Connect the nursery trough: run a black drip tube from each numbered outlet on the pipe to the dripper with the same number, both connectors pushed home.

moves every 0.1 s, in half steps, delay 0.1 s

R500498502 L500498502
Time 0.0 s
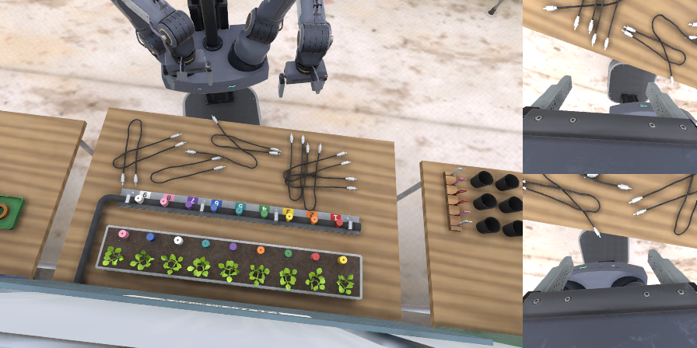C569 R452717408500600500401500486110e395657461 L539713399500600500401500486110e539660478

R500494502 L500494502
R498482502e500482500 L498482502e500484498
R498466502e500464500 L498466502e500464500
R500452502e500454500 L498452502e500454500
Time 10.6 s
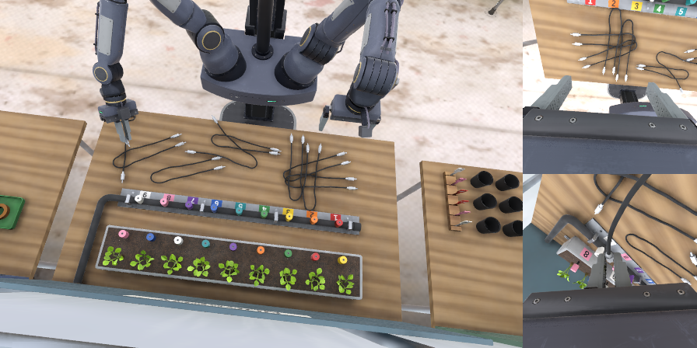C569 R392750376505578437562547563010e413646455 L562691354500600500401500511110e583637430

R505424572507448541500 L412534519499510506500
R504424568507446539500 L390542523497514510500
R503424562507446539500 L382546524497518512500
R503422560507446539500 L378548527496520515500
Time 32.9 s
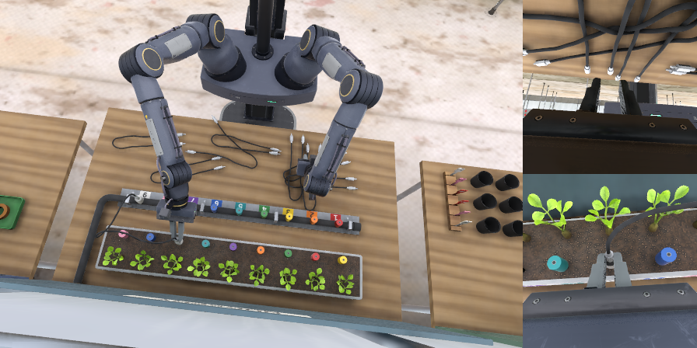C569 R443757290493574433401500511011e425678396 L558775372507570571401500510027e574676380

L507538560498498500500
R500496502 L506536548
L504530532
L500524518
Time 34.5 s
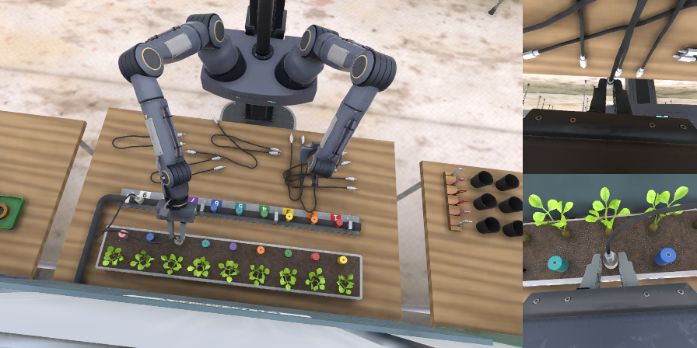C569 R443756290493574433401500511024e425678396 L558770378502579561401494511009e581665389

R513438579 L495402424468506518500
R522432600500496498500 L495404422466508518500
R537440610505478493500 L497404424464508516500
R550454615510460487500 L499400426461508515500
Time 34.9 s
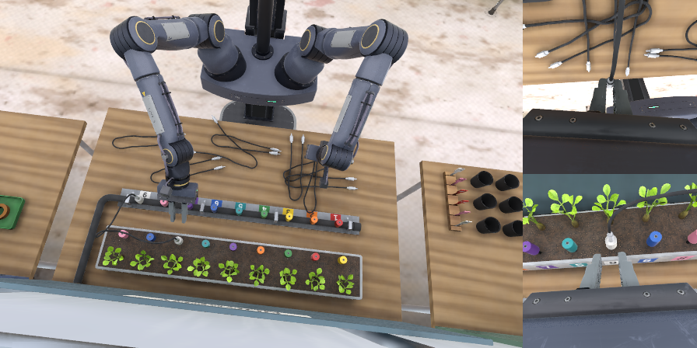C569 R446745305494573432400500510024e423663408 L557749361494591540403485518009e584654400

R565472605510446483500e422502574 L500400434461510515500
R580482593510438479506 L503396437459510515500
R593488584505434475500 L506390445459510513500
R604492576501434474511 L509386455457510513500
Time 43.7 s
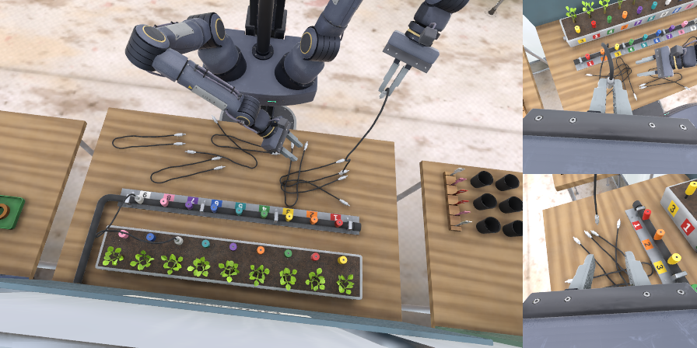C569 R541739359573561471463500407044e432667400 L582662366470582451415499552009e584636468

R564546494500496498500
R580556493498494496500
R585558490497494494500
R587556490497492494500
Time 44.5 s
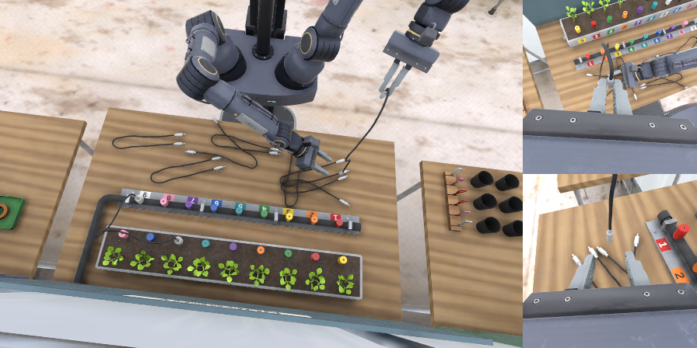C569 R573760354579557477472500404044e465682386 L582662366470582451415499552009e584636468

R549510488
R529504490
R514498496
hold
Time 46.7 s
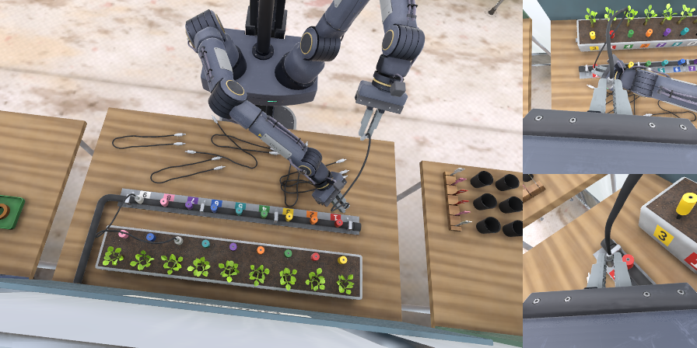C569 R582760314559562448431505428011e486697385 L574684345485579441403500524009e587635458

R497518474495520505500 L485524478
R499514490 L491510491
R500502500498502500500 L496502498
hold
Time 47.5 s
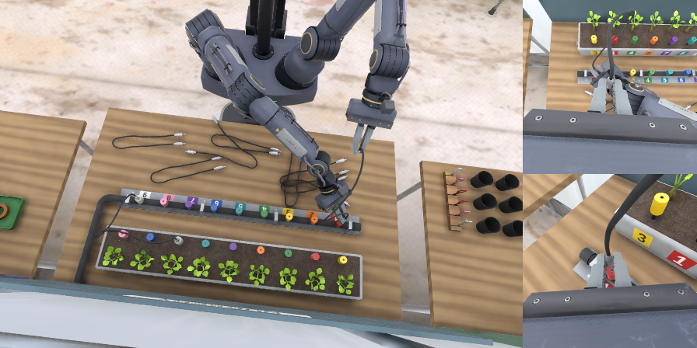C569 R582764307546562436419500442011e497699389 L572690338487578439402500520009e588636452

hold
L497496504
hold
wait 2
R495508505
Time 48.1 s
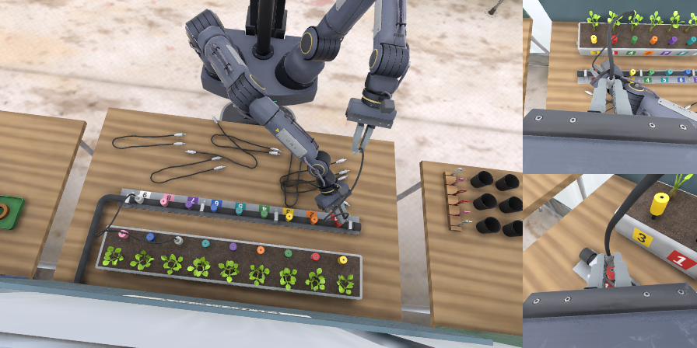C569 R582763307546562436419500442011e497699389 L571689339487578439402500520009e588636452

R493520507 L498498502
R495522507
R497516504
R497516504
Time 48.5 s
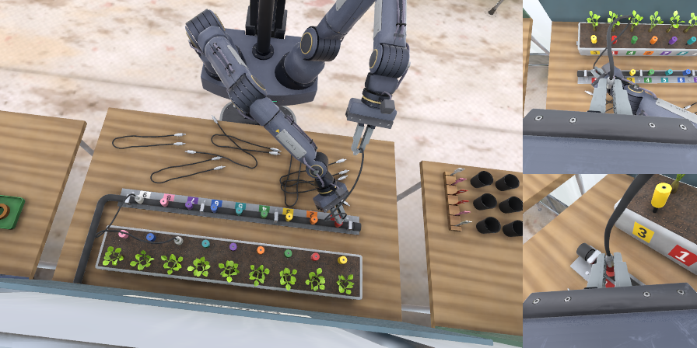C569 R581767307546562436419500442011e497699389 L571689339487578439402500520009e588636452

R497520506502500502500
R497522508
hold
hold
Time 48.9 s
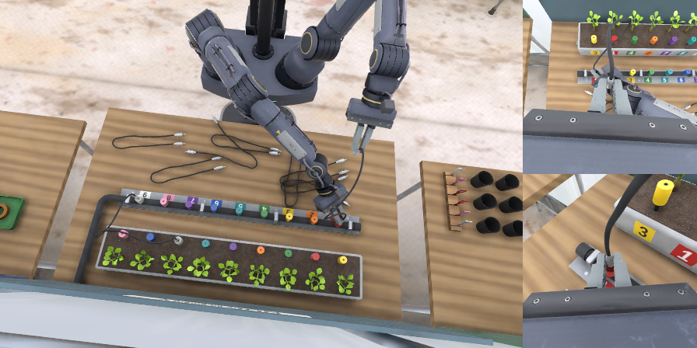C569 R581769307546561435419500442011e498701390 L571690339487578439402500520009e588636452

R493526511
R492540515506500503500
R490554517509500507500
R490566519511500509500
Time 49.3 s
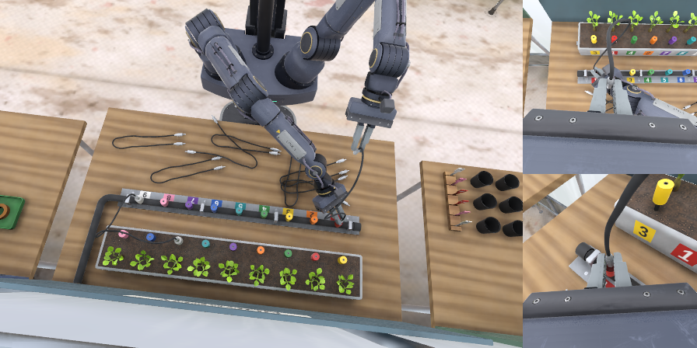C569 R581769307547560435419500442011e498701390 L571689339487578439402500520009e588635452

R490564519
R490556519
R492536515509500507500
R493516511505500505500
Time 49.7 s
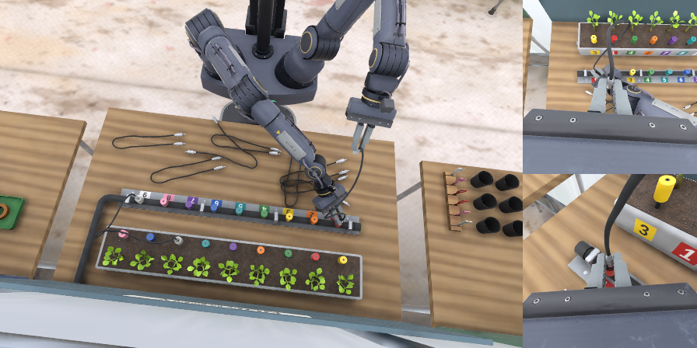C569 R581770307547560435419500441011e499702390 L571689339487578439402500520009e588635452

R495512509504500503500
R495510509
hold
hold
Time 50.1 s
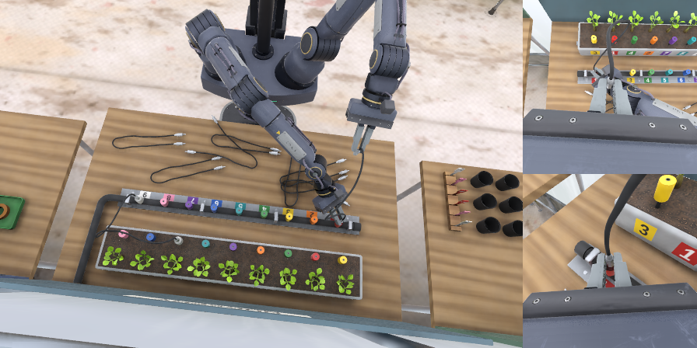C569 R581770307547561436419500441011e499702390 L571690339487578439402500520009e588636452

R495502507502500502500
R496496502500500500513
hold
hold
hold
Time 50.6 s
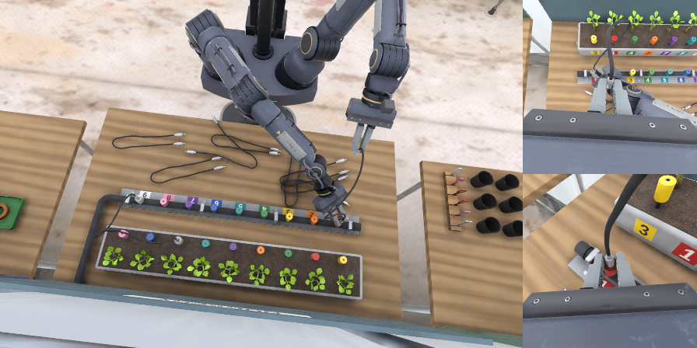C569 R581770307547561436419500441023e499701390 L571689339487578439402500520009e588636452

R497494506
R485482524e495456509
R465468544500500498500e488414518
R443462565511502493500e469390524
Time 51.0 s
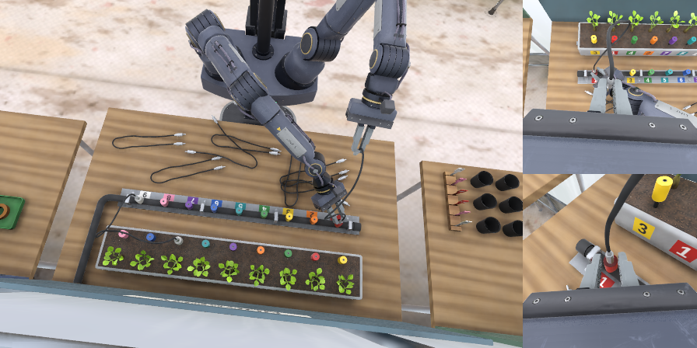C569 R579768310547561435419500441024e498697390 L571690339487578439402500520009e588636452

R431468577525506487500e446398519 L496498500
R438480568536510482500e416442492 L492502487500498498500
R452490554544512479500 L491504473
R459494545550512478500 L487508459500498500500
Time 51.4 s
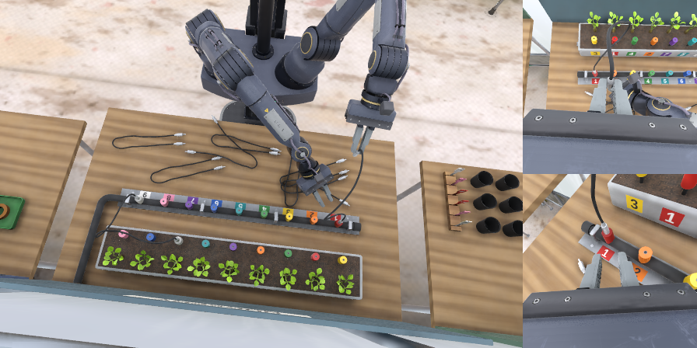C569 R566762323550567445417520448024e487677393 L571690337488578439402501519009e589636451

R459492547555514475500 L481518444
R456490552559518473500 L478528432498498500500
R452490554563520472500 L477536426
R450494554563522474500 L478540430498496500500
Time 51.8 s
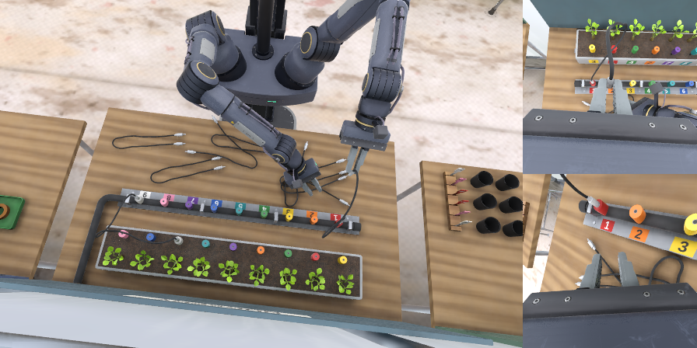C569 R557761333558575468418552474024e463682386 L567695323489578439402500518009e591638437

R449496558562526477500 L478544434
R441498565560530477500e412524506 L478550434498496498500
R436500570556536479500e411514515 L480552436
R430504573554542483500e416494526 L481554440498498500500
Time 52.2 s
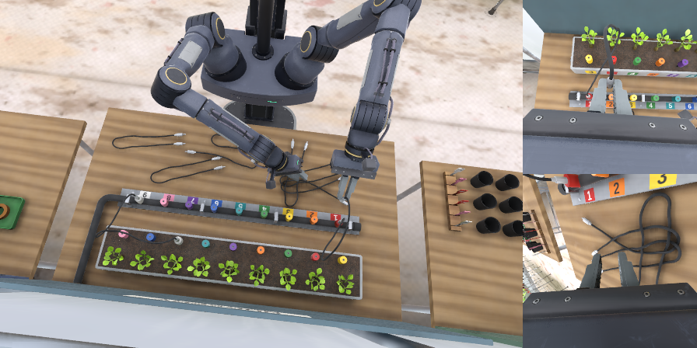C569 R545761346566574488428567518024e444688385 L563706308491578438401500516009e590644420

R427508577553546486500e426476535 L481556442498496500500
R426512575549548488500 L483560444
R432512571547548490500 L483562446498498500500
R439516564549550492503 L486566447498498500500
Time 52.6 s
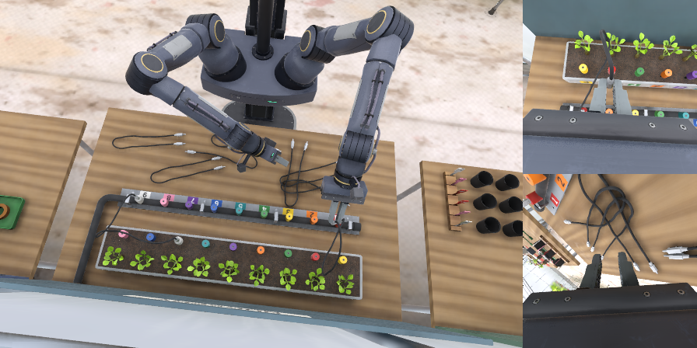C569 R529763361570571492449558564024e428683393 L559719294492578438401500514009e586651405

R446518557550550494500 L486568451498496500500e485548439
R452518550550548494500 L487570455
R452522550550548494500 L489574459498498500500
R455526546548546494500 L490572463
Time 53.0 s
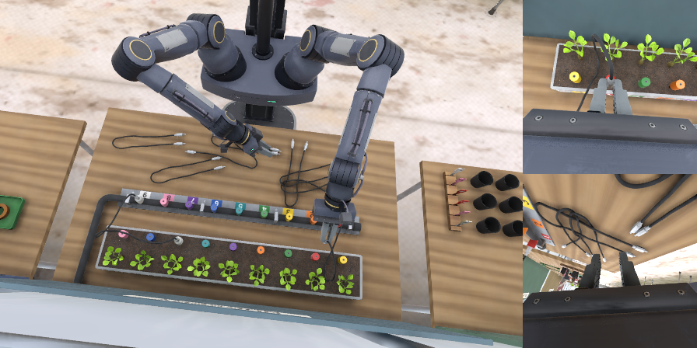C569 R518767373571570492481529594027e420677400 L556734284493578437401500512009e583661393

R462526539542542495500 L493564473
R473528527532530496500 L496550482
R482532520518518498500 L499538492
R490528513506506501500 L500524496
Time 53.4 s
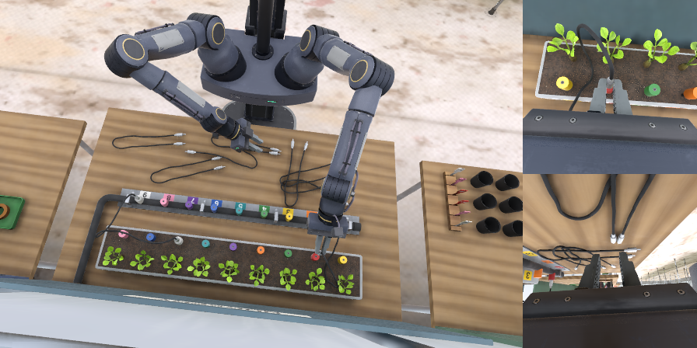C569 R511773380571570492509502600027e414678403 L555747278493577437401500511009e580670384

R495514509 L500510500
R500502504500500500500
hold
hold
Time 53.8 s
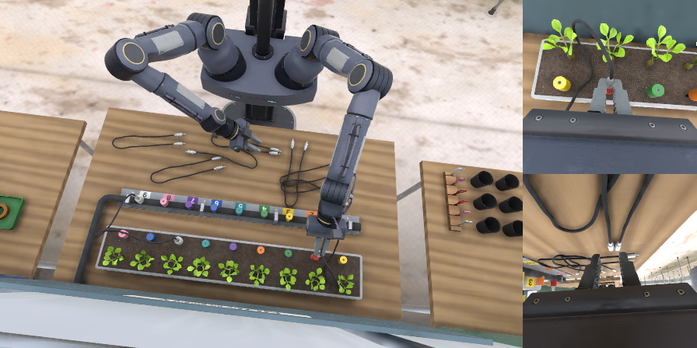C569 R510776381570571492511500599027e414681402 L555750277493577437401500511009e579672383

hold
hold
hold
R500498500 L502498502
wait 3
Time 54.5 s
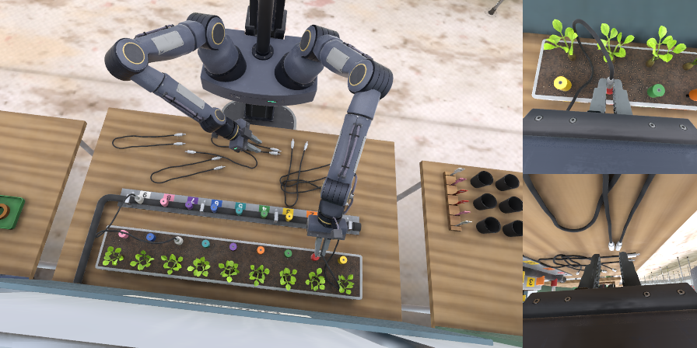C569 R510776381570571492511500599027e414681402 L555750277493577437401500511009e579672383

R500500502 L496508500
L494516499
L496516498
L498514502
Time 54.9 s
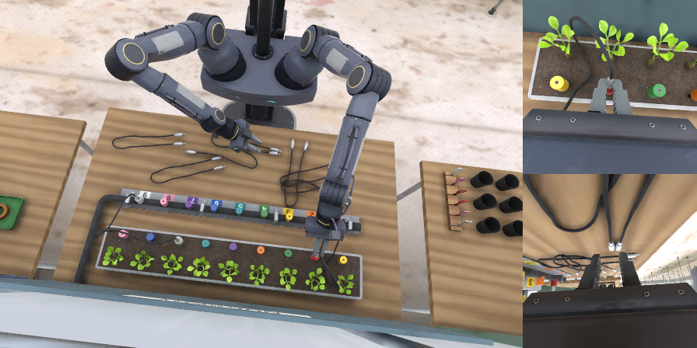C569 R510776381570571492511500599027e414681402 L554752277493577437401500511009e579673382

L498516504500498500500
L499520506502498500500
L499518506
hold
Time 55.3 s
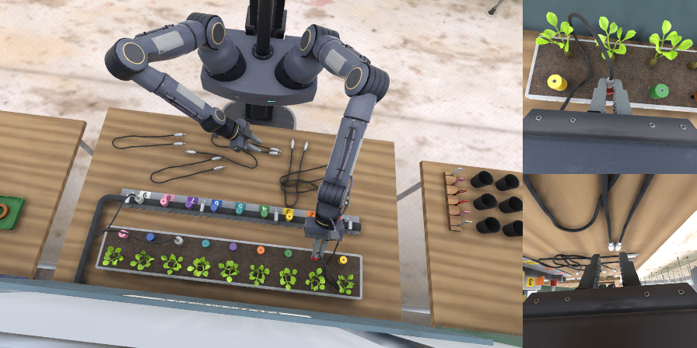C569 R510776381570571492511501599027e414681402 L554754277494577436401500510009e578674382

hold
L499524508506502499500
L499538510508502499500
L499550512510500501500
L500560514512500501500
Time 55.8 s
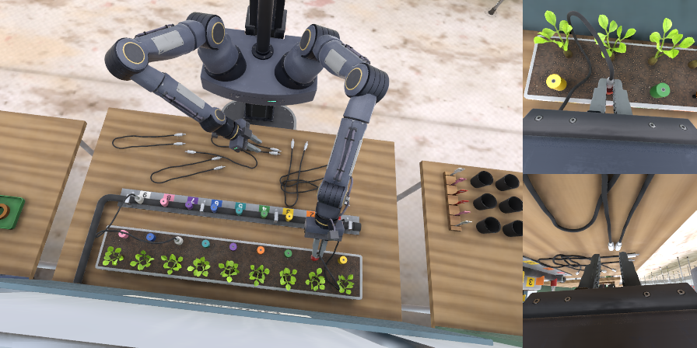C569 R510776381570570492511501599027e414681402 L554756277493577436401501511009e578674381

L500556514512500499500
L500552514
L499530508510500499500
L498510504506500499500
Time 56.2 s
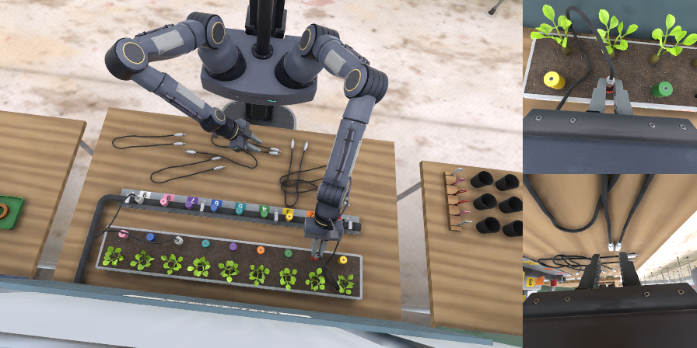C569 R510776381570570492511501599027e414681402 L554757277493576436401500511010e577675381

L498506504
hold
hold
hold
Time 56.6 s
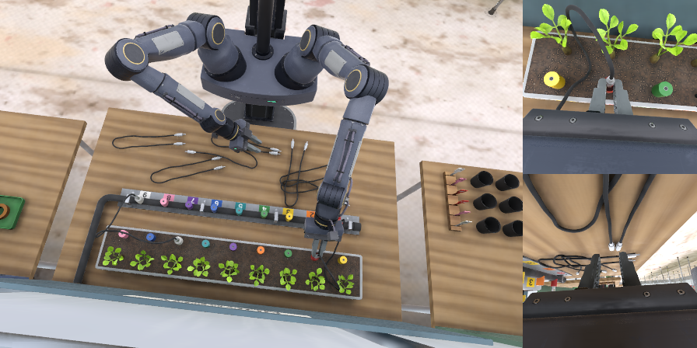C569 R510776381570571492511500599027e414681402 L554757277493577437401500510010e577675381

R508520503500500500493 L498500504502500500500
R514540502500500500492 L498496502500500500514
R516544500
R512536501500498500500
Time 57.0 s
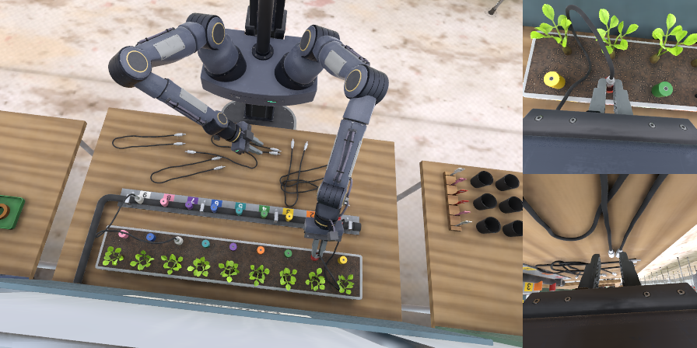C569 R512781381571570492511500599027e415685399 L554757277494577437401500510010e577674381

R508528501
R506518501
R512508501
R520502502
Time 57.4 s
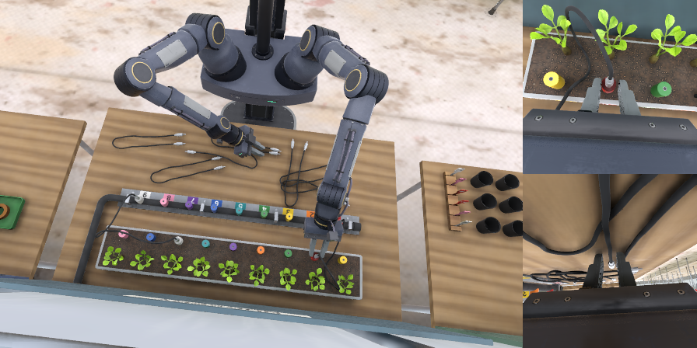C569 R514787381571570493510500600019e417690395 L554756277493577437401500510024e577674381

R526500501
R528498501
R528498501
R526498499
